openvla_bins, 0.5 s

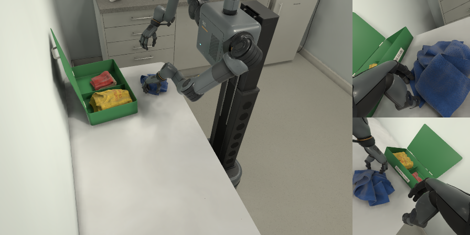R -175 -471 1779, -5 71 70, -74 44 -51, 43, tips 17 17 123, 26 77 125, 6 77 125, -15 77 121. L -149 -173 1702, -7 71 70, 95 27 -18, 44, tips 17 -16 123, 26 -77 124, 6 -77 125, -15 -77 121. Base. Camera 1106, 5 -71 -70

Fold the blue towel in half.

128 128 128 128 128 128 115 128 128 128 128 128 128 128 128 128 128 128 128 127 131 134 128 133 133 117 128 128 128 128 128 128 128 128 128 128 128 128 128 128 128
